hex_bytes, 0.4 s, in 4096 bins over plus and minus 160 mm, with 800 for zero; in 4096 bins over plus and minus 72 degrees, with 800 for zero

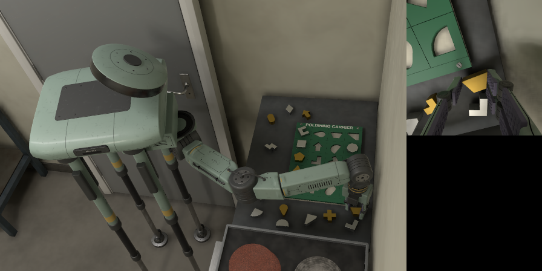R 239 1545 865, 0 100 0, 85 0 -53, 40. Base. Camera 1578, -15 76 63, 98 19 0

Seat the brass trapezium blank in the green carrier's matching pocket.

9976FA64780180180EB8B800800800
